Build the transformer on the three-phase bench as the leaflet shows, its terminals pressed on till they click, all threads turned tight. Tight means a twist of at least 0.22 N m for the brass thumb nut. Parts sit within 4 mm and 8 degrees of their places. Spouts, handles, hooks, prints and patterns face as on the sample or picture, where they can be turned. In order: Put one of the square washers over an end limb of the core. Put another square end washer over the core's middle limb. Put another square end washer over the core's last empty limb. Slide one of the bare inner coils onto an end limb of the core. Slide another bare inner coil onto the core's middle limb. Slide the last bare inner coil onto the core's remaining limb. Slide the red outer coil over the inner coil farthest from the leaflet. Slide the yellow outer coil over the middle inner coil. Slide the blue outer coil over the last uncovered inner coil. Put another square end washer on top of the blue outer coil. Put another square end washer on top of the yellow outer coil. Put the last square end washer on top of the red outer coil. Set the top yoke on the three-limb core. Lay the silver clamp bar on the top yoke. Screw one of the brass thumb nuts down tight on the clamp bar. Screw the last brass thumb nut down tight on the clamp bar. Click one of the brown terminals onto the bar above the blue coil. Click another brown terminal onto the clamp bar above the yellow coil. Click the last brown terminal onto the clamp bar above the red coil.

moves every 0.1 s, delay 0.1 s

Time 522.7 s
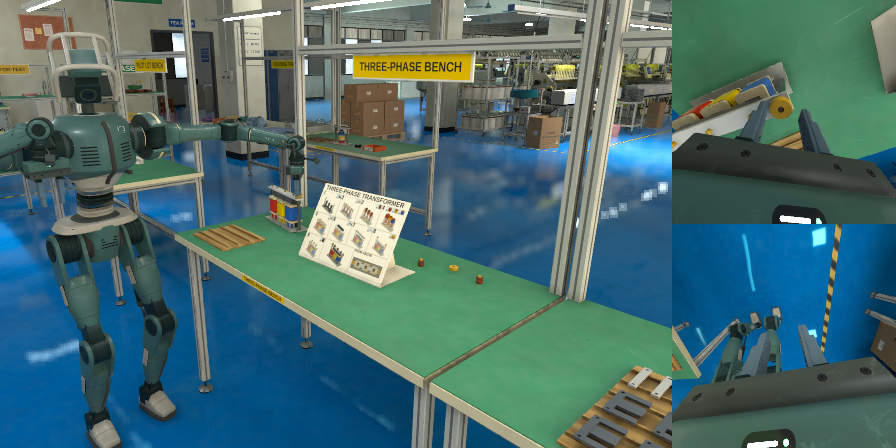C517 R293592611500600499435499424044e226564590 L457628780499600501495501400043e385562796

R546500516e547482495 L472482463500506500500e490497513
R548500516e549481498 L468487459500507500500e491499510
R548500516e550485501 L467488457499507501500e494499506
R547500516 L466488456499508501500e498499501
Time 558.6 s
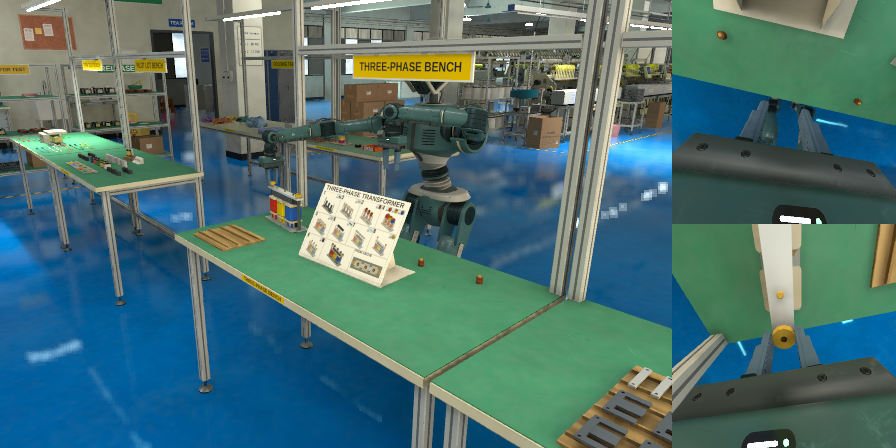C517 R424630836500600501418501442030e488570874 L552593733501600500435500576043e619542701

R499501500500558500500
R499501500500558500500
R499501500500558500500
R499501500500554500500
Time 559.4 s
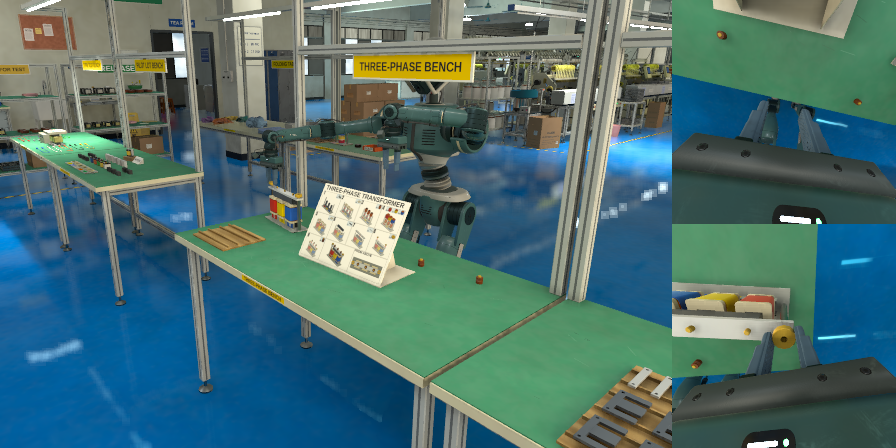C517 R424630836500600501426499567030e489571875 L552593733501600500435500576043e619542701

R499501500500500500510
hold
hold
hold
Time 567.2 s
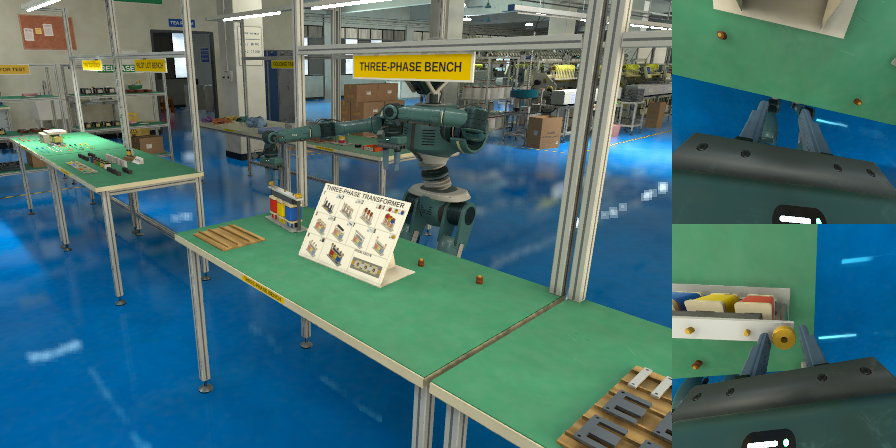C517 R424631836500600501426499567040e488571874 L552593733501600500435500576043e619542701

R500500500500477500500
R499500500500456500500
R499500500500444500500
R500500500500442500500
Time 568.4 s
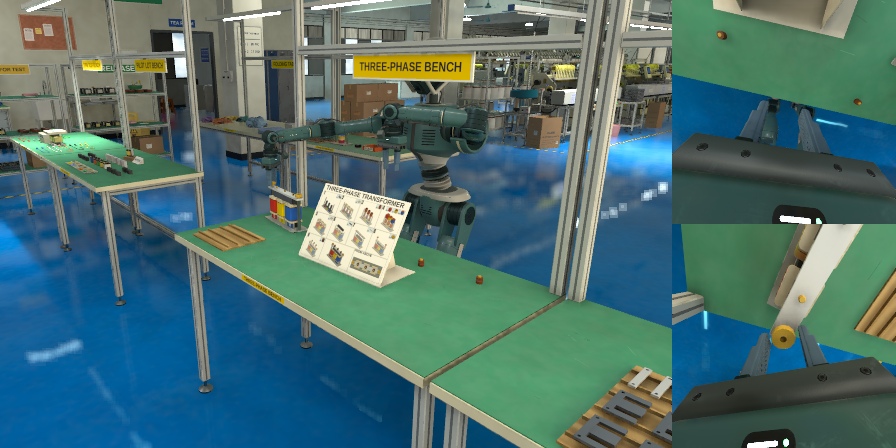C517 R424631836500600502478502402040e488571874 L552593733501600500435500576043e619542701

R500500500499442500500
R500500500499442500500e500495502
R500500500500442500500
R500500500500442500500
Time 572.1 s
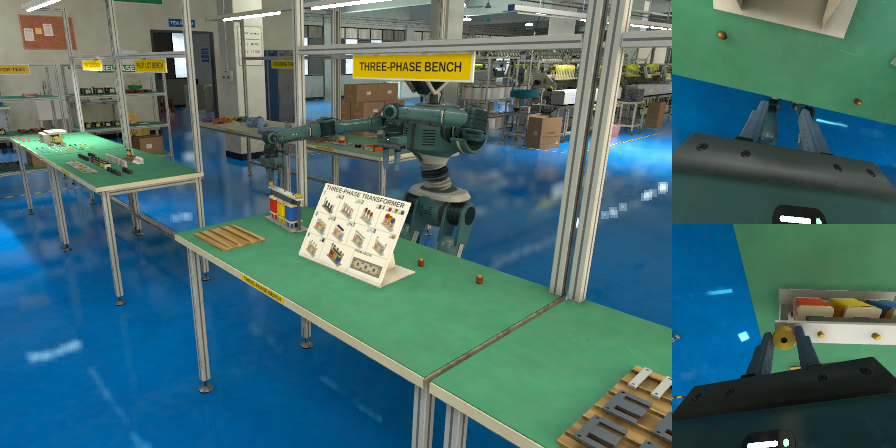C517 R424631836500600502565501424030e488569874 L552593733501600500435500576043e619542701

R499501499500558501500
R499501499500558500500
R499501499500558500500
R499500500500559500500
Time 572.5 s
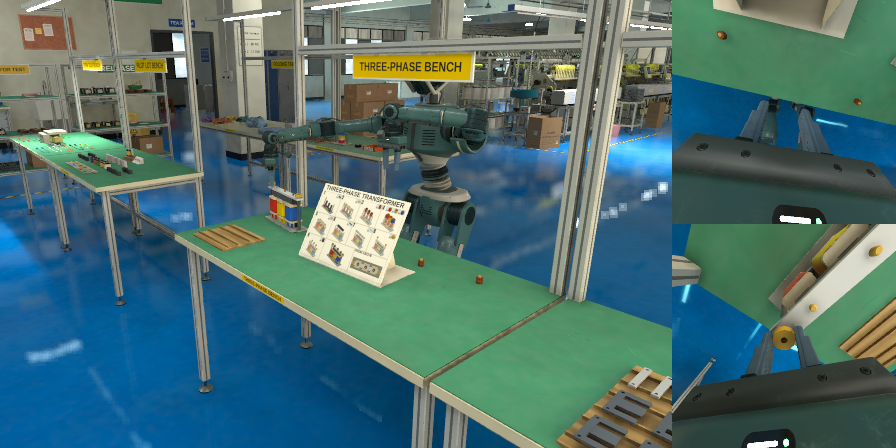C517 R424631836500600501489501401030e488570874 L552593733501600500435500576043e619542701

R499500500500559500500
R499500500500558500500
R499500500500558500500
R499500500500558500500
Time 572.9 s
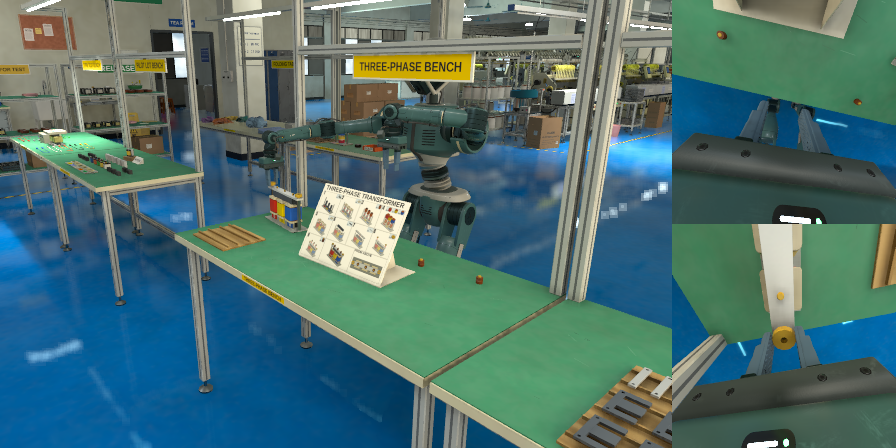C517 R424631836500600501419501442030e488570874 L552593733501600500435500576043e619542701

R499500500500558500500
R499500500500558500500
R499500500500558500500
R500500500500554500500
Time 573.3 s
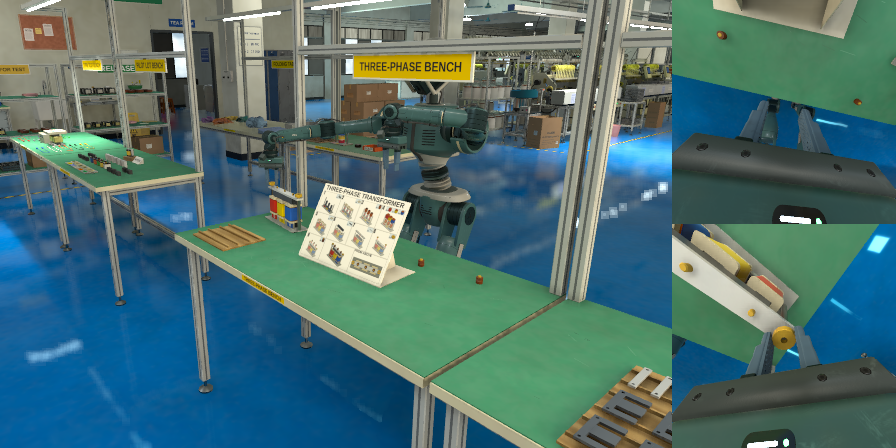C517 R424631836500600501402500521030e488571874 L552593733501600500435500576043e619542701

R500500500500535500500
R500500500500514500500
hold
hold
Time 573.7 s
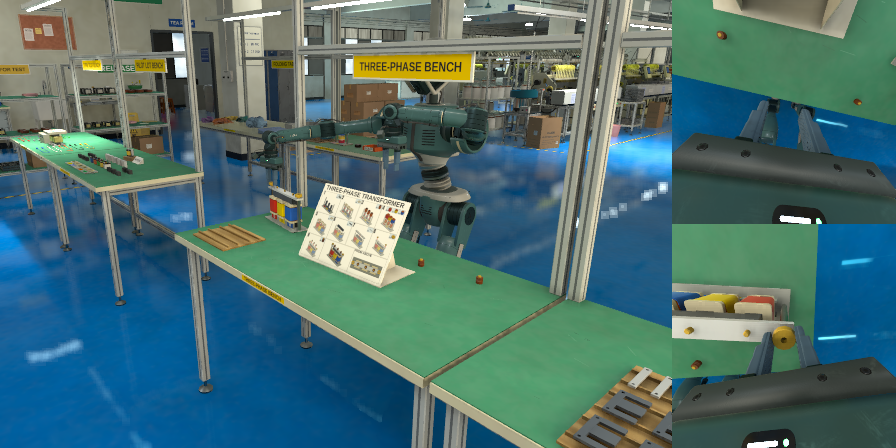C517 R424631836500600501426499567030e488571875 L552593733501600500435500576043e619542701

R500500500500500500510
hold
hold
hold
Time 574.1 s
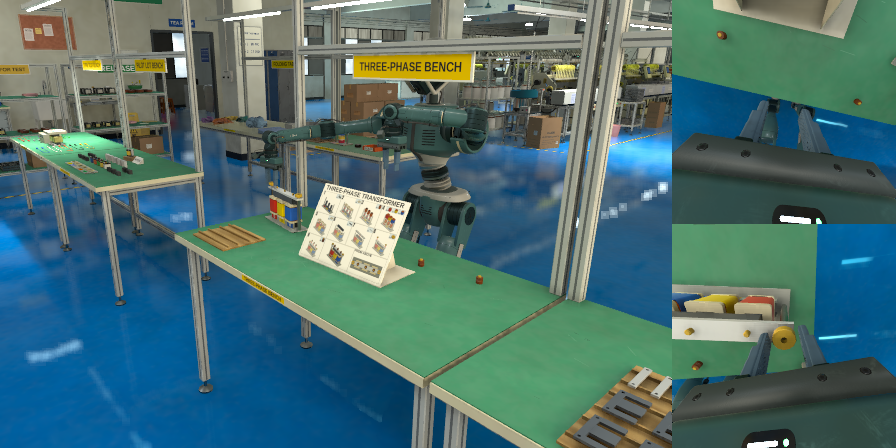C517 R424631836500600501426499567040e488571875 L552593733501600500435500576043e619542701

R500500500500496500500
R500500500500477500500
R500500500500456500500
R500500500500445500500
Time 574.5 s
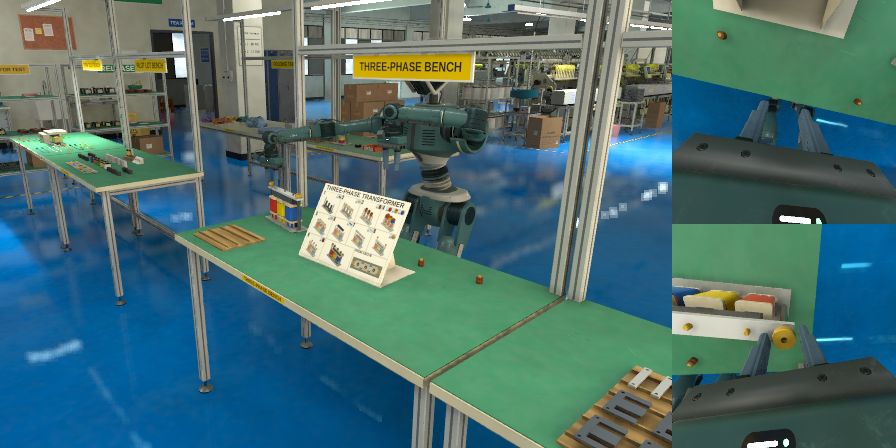C517 R424631836500600501418499557040e488571875 L552593733501600500435500576043e619542701

R500500500500442500500
R500500500500442500500
R500500500500442500500
R500500500500442500500
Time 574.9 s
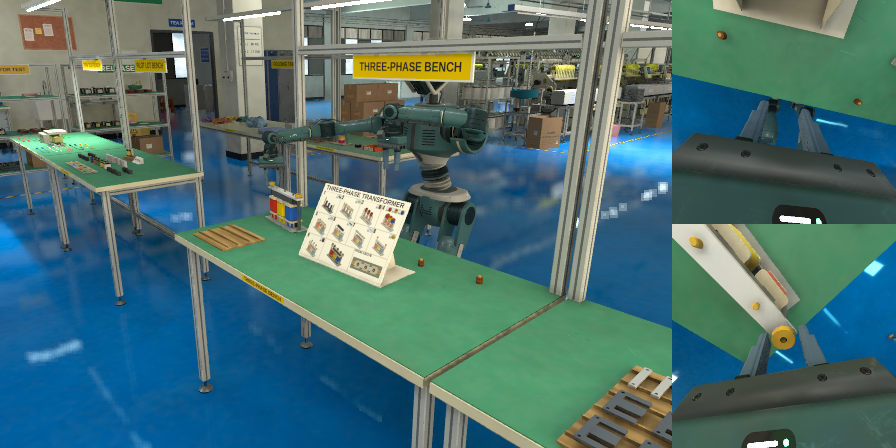C517 R424631836500600501402500480040e488571874 L552593733501600500435500576043e619542701

R500500500500442500500
R500500500500442500500
R500500500500442501500
R500500500500442501500
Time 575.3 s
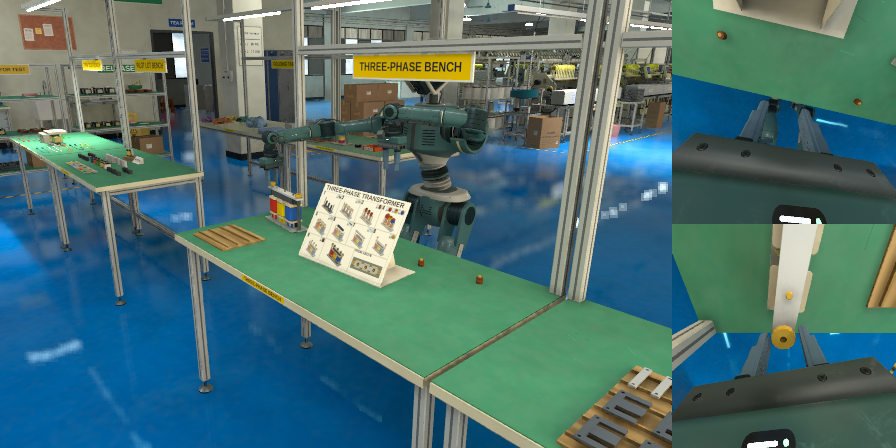C517 R424631836500600501449501414040e488571874 L552593733501600500435500576043e619542701

R500500500500442500500
R500500500500442500500
R500500500500442500500
R500500500500442500500e500496500
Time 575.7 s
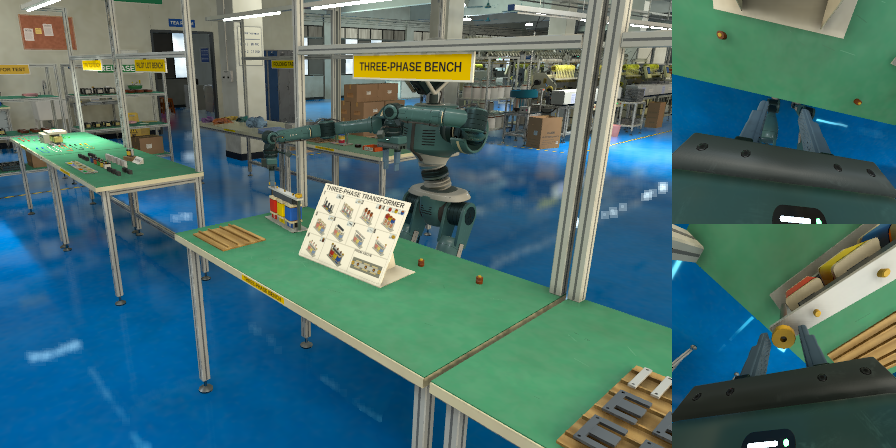C517 R424631836500600501529501404040e488570874 L552593733501600500435500576043e619542701

R500500500500442500500
R500500500500442500500
R500500500500442500500
R500500500500442500500
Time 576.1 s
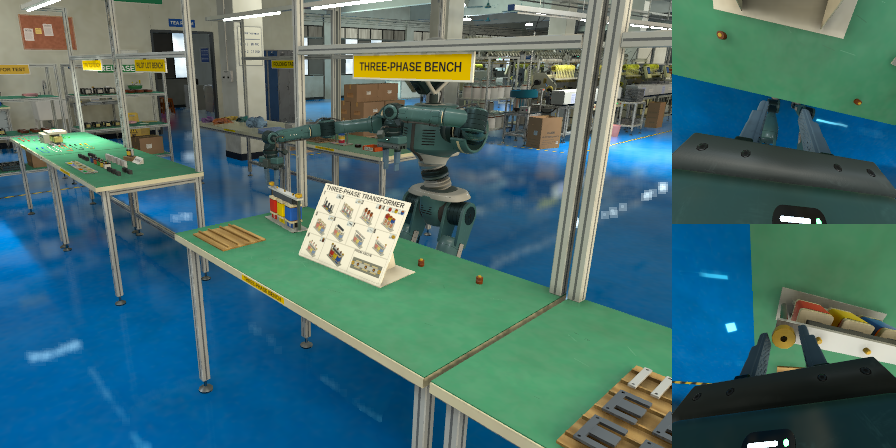C517 R424631836500600501591500458040e488569874 L552593733501600500435500576043e619542701

R500500500500442500500
R500500500500442500500
R500500500500442500500
R500500500500442500500
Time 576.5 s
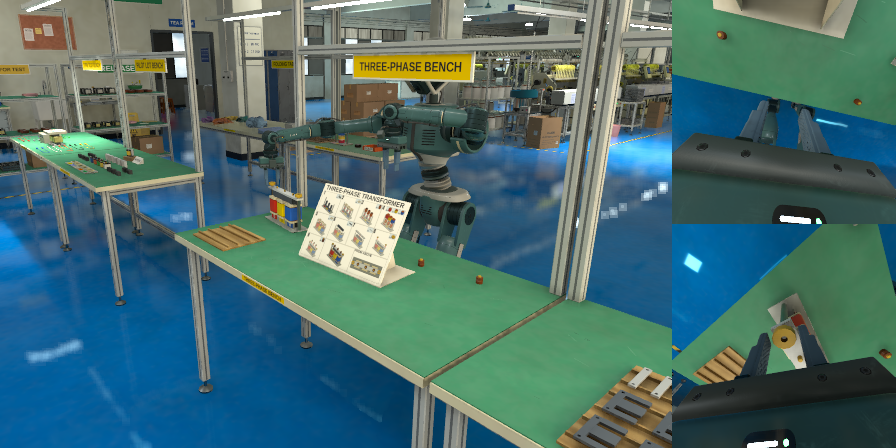C517 R424631836500600502592499539040e488569874 L552593733501600500435500576043e619542701

R500500500500442500500
R500500500500442500500
R500500500500442500500
R500500500500442500500
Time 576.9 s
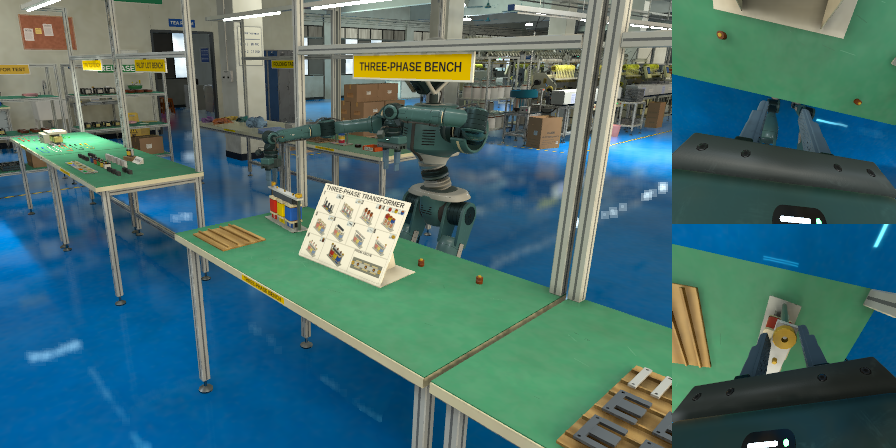C517 R424631836500600501533499594040e488569874 L552593733501600500435500576043e619542701

R500500501500446500460
R500501501500465500500
hold
hold
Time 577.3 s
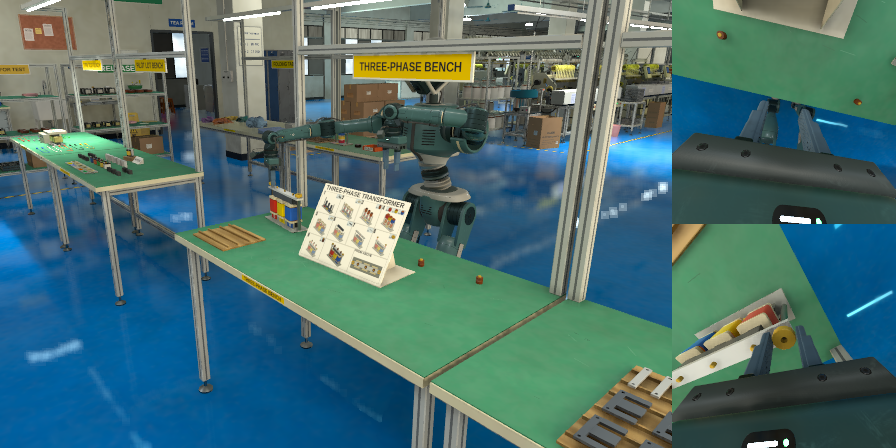C517 R424631836500600501464499593031e488569875 L552593733501600500435500576043e619542701

hold
hold
R500501500500523500500
R500501500500546500500
R500501500500557499500
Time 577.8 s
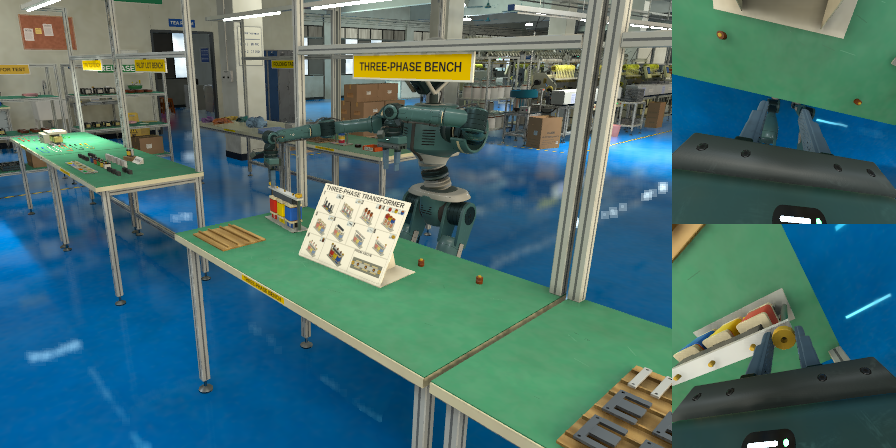C517 R424631836500600501473499596030e488569875 L552593733501600500435500576043e619542701

R500501500500558499500
R500501500500558500500
R500501499500558500500
R500501499500558500500e500497500
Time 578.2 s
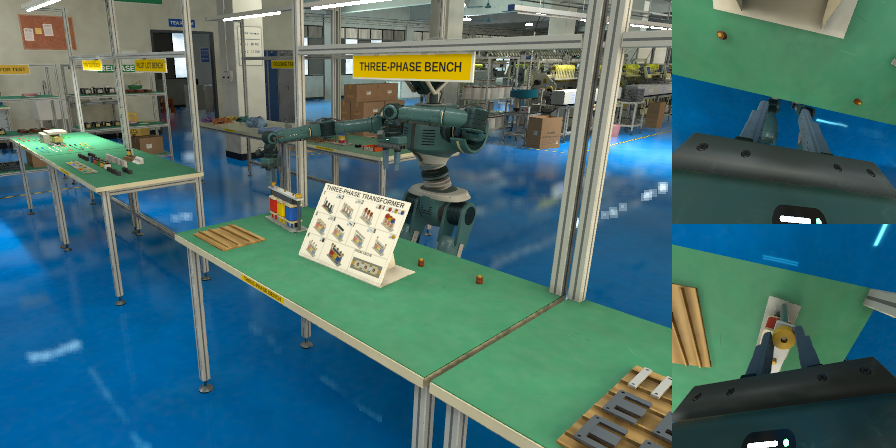C517 R424631836500600501552499585030e488570874 L552593733501600500435500576043e619542701

R500501499500558500500
R500501499500558500500
R500501499500558500500
R500501499500558500500
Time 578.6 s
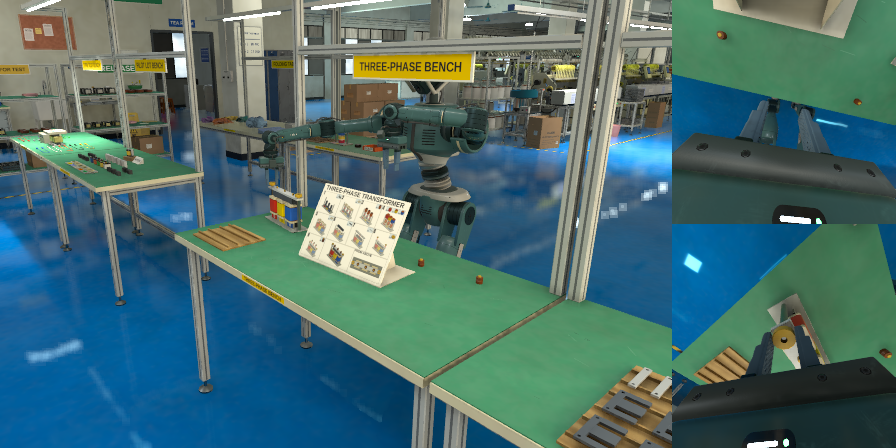C517 R424631836500600501598500518030e488569875 L552593733501600500435500576043e619542701

R499501499500558500500
R499501499500558500500
R499501499500558500500
R499501499500558500500
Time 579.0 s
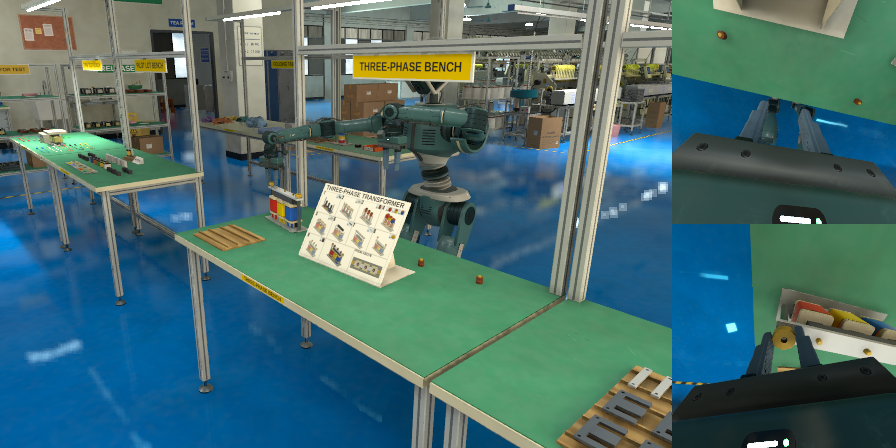C517 R424631836500600502580501440030e488570874 L552593733501600500435500576043e619542701

R499501499500558500500
R499501499500558500500
R499501499500558500500
R499501499500558501500
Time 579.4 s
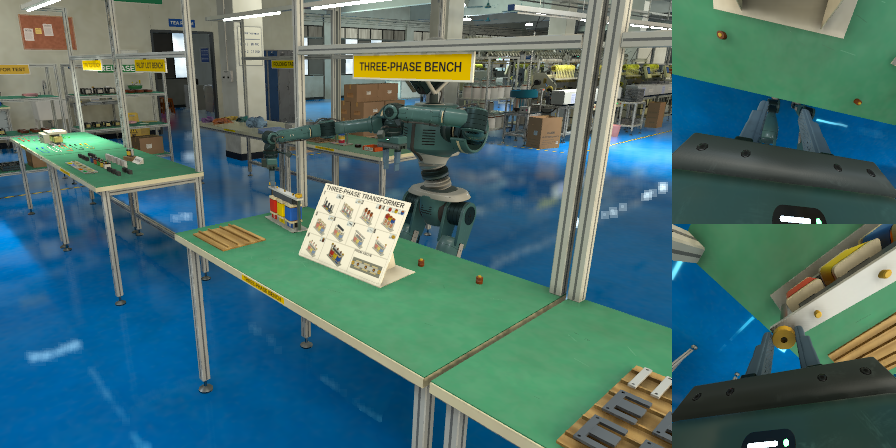C517 R424631836500600502509502400030e488570874 L552593733501600500435500576043e619542701

R499501500500558501500
R499500500500558500500
R499500500500558500500
R499500500500558500500
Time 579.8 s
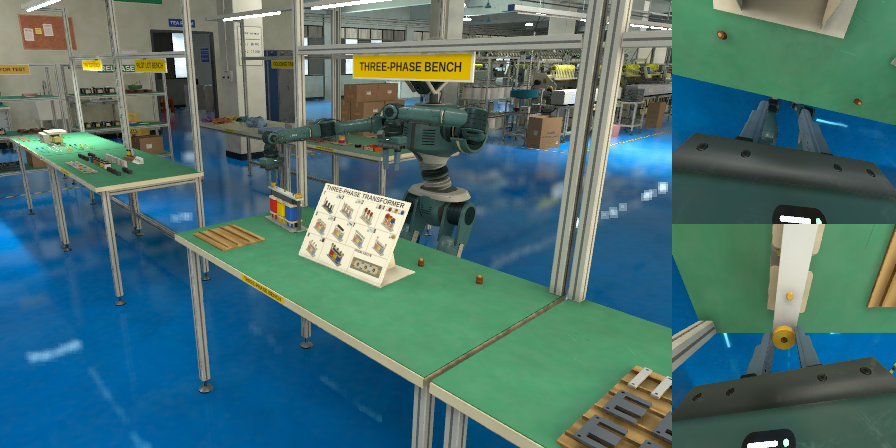C517 R424631836500600501432501426030e488571874 L552593733501600500435500576043e619542701

R499500500500558500500
R499500500500559500500
R499500500500558500500
R499500500500558500500
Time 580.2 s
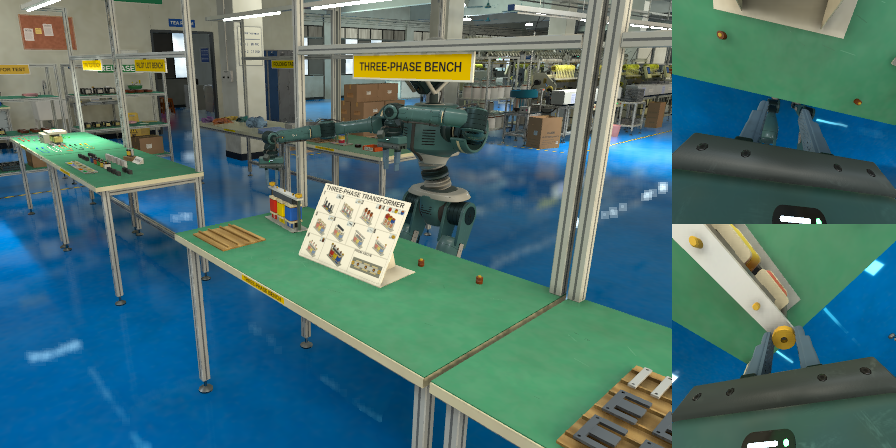C517 R424631836500600501400500501030e488571874 L552593733501600500435500576043e619542701

R500500500500554500500
R500500500500535500500
R500500500500514500500
hold
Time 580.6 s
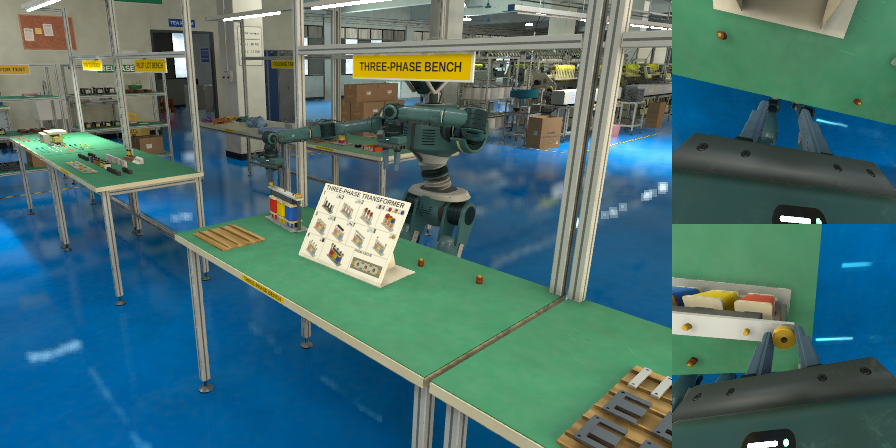C517 R424631836500600501424499566030e489572874 L552593733501600500435500576043e619542701

hold
R500500500500500500510
hold
hold
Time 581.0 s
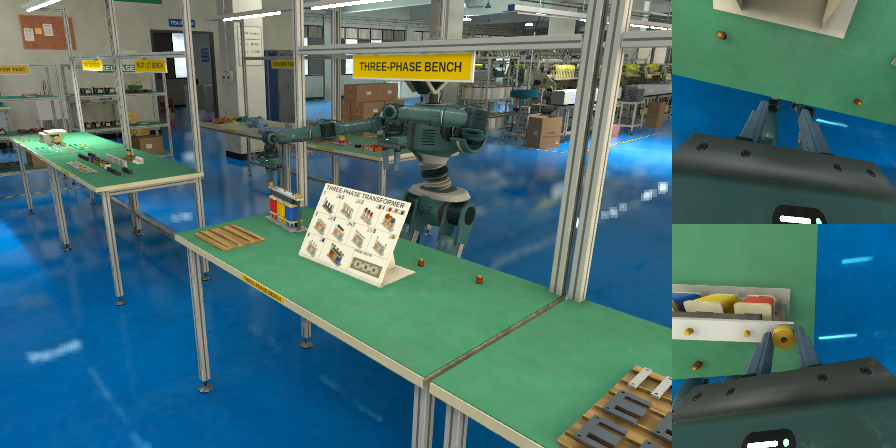C517 R424631836500600501426499567034e489572874 L552593733501600500435500576043e619542701

hold
R500500500500496500500
R500500500500477500500
R500500500500456500500
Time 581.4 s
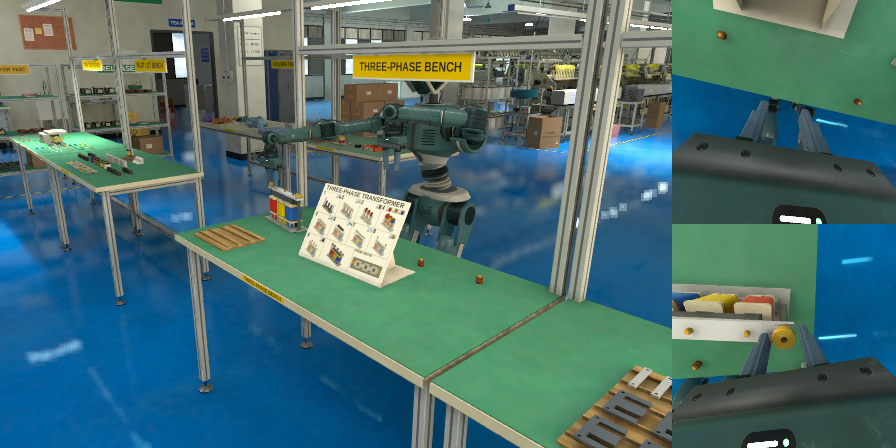C517 R424631836500600501425499566040e489572874 L552593733501600500435500576043e619542701

R500500500500444500500e499495500
R500500500500442500500
R499499500500442500500
R500500500500442500500
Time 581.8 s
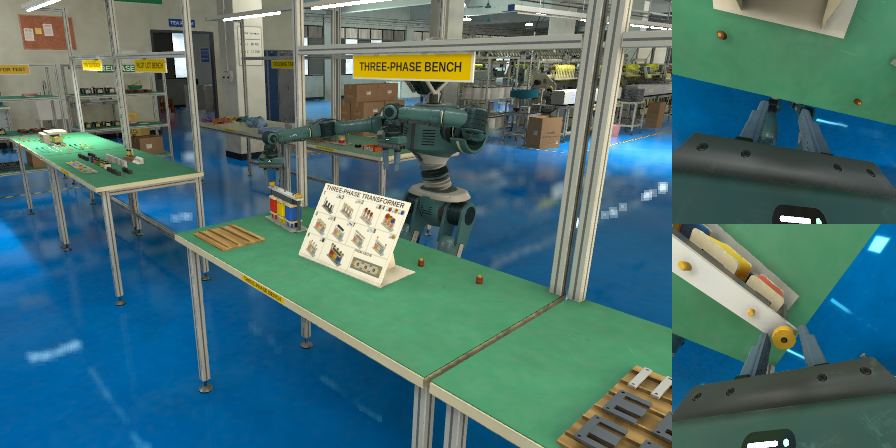C517 R424631836500600501400500500040e488570874 L552593733501600500435500576043e619542701

R500500500500442500500
R500500500500442501500
R500500500500442500500
R500500500500442500500
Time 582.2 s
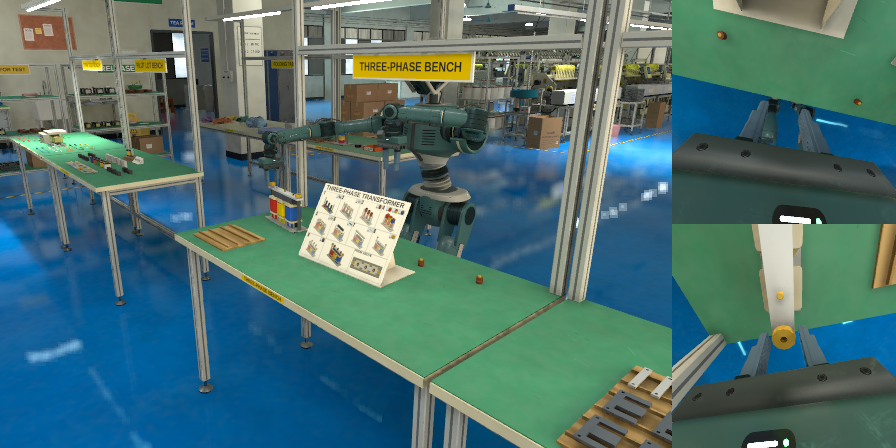C517 R424631836500600501433501426040e488570874 L552593733501600500435500576043e619542701

R500500500500442500500
R500500500500442500500
R500500500500442500500
R500500500500442500500
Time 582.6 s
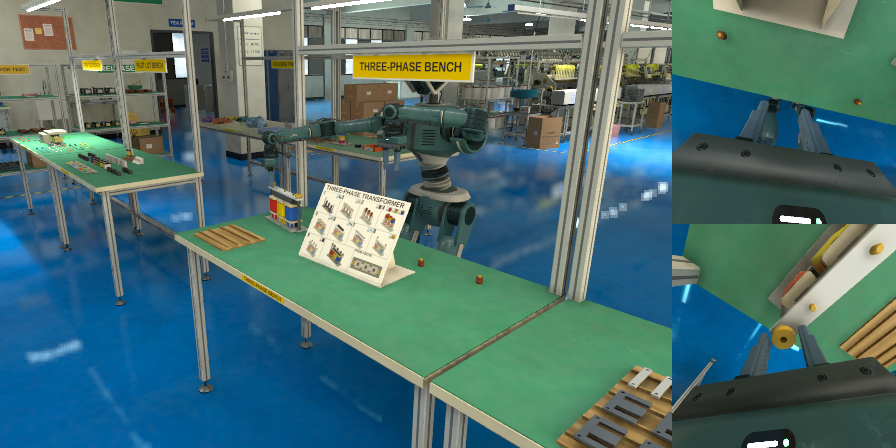C517 R424631836500600502509502400040e488570874 L552593733501600500435500576043e619542701

R500500500499442500500
R499500500499442500500
R499500500500442500500
R500500500500442500500
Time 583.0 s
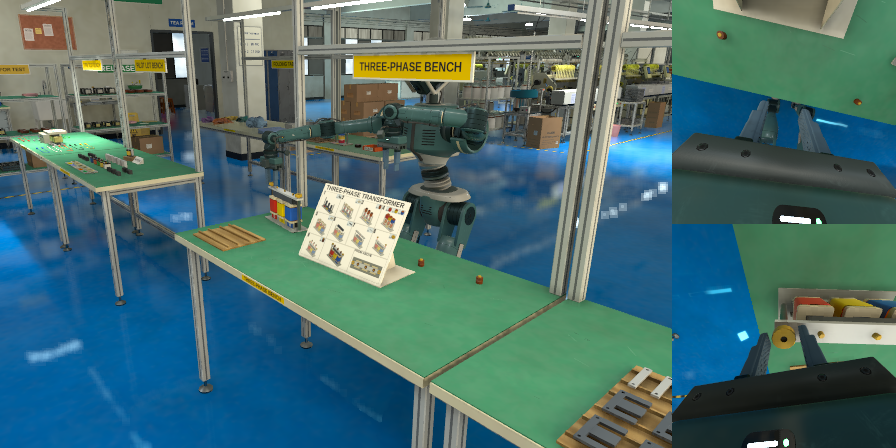C517 R424631836500600501580500440040e488570874 L552593733501600500435500576043e619542701

R501500500500442500500
R500500500500442500500
R500500500500442500500
R500500500500442500500
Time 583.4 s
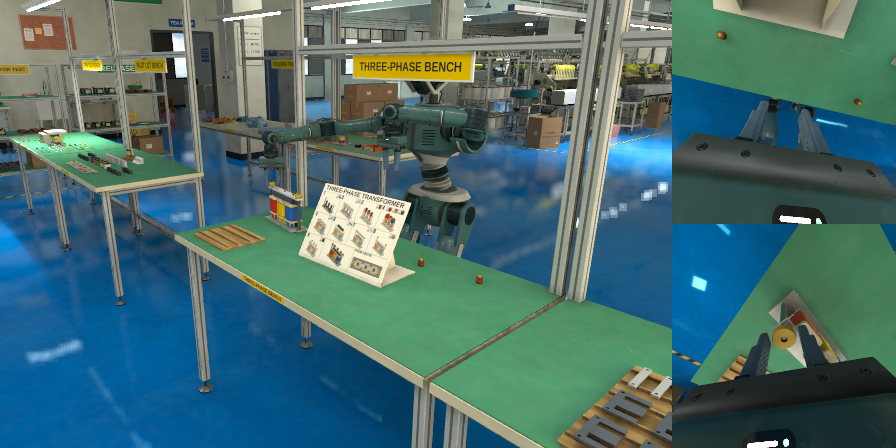C517 R424631836500600501598500519040e488570874 L552593733501600500435500576043e619542701

R500500500500442500500
R500500500500442500500
R500500500500442500500
R500500500500442500500
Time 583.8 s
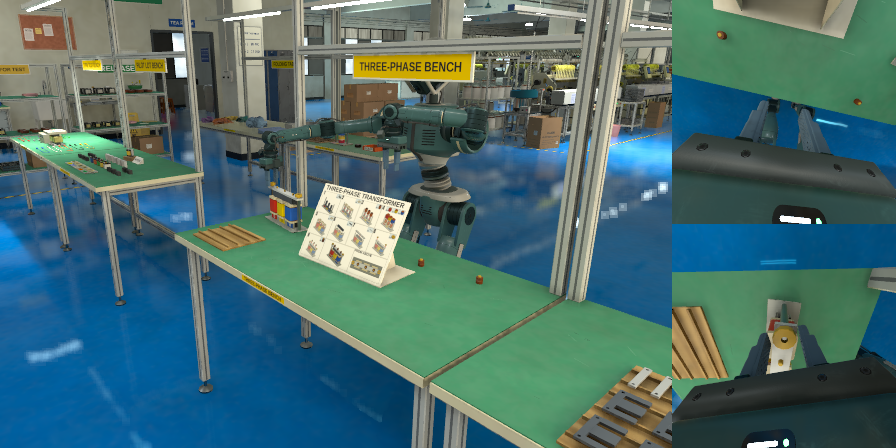C517 R424631836500600501552499585040e488570874 L552593733501600500435500576043e619542701

R500500500500442500500
R500500500500446500460
R500501500500465500500e500497500
hold
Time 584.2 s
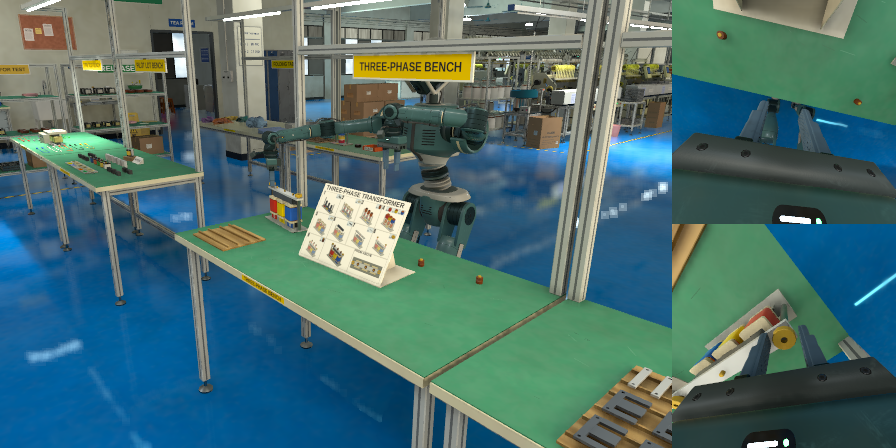C517 R424631836500600501474499596037e488570874 L552593733501600500435500576043e619542701

hold
hold
hold
R500501500500523500500
